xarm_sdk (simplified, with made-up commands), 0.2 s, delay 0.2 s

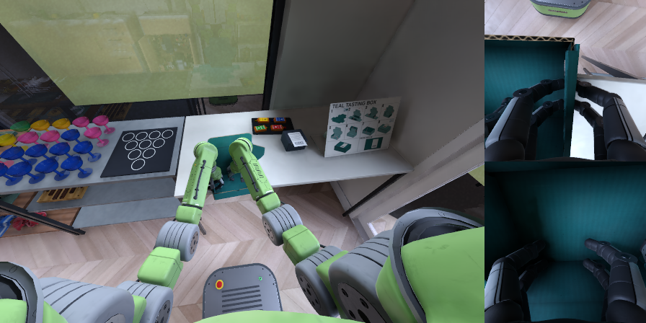R 578 -51 781, 17 1 -98, -7 100 0, 61, tips 18 -39 147, 18 38 146, -18 38 147, -18 -38 146. L 529 84 780, 0 0 -100, -8 100 0, 3, tips 18 13 144, 18 -6 141, -18 -6 141, -18 13 144. Base. Head -7 52. Camera 103 -8 1498, 62 -7 -78, -12 -99 0
right.set_servo_cartesian([578.2, -51.1, 781.1, 179.9, 10.0, -176.3])
right.set_gripper_position(410)
right.move_thumb(18.1, -38.7, 147.1)
right.move_index(18.4, 38.1, 146.4)
right.move_middle(-18.4, 37.8, 146.7)
right.move_ring(-18.4, -37.7, 146.4)
left.set_servo_cartesian([528.9, 83.5, 779.7, 179.8, -0.2, -175.4])
left.set_gripper_position(20)
left.move_thumb(18.5, 12.7, 143.7)
left.move_index(18.4, -6.2, 140.9)
left.move_middle(-18.4, -6.3, 141.1)
left.move_ring(-18.4, 12.6, 143.6)
base.move(0.0, 0.0, 0.0)
head.move(-6.8, 51.7)

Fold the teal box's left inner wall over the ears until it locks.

right.set_servo_cartesian([574.7, -51.5, 762.3, 180.0, 9.9, -176.2])
right.set_gripper_position(568)
right.move_thumb(18.1, -43.8, 147.1)
right.move_index(18.4, 56.5, 147.6)
right.move_middle(-18.4, 38.2, 146.7)
right.move_ring(-18.4, -37.7, 146.1)
left.set_servo_cartesian([531.4, 83.9, 782.2, 180.0, -0.1, -175.4])
left.set_gripper_position(0)
left.move_thumb(18.5, -15.4, 127.1)
left.move_index(18.4, 24.6, 121.3)
left.move_middle(-18.4, 24.4, 121.0)
left.move_ring(-18.4, -27.4, 116.1)
head.move(-6.7, 51.7)
